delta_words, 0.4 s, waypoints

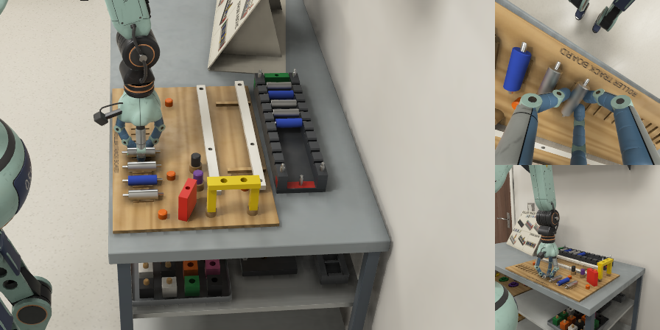R -159 1066 1350, 0 100 0, -13 0 99, 20, tips 0 -21 147, 13 10 144, -12 11 144. Base. Camera 1951, 4 63 78, 100 -6 0

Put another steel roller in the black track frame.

R right 31 up 32 away 7 tipaway 0 close 15t500509496i495495497m503494498 B500500500
